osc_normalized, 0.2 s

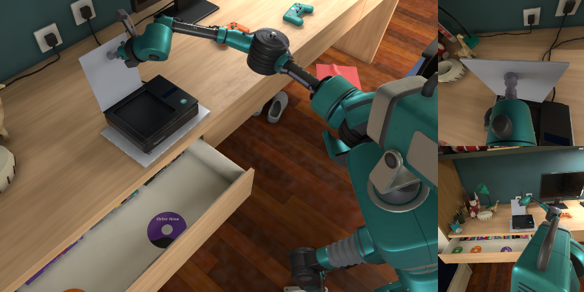R 682 -514 379, 78 -41 -47, -46 -89 0, 40. Camera 438 323 1026, -5 -61 -79, -100 6 2

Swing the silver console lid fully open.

[0.015, -0.016, -0.002, 0.000, 0.000, 0.000, -1.00]
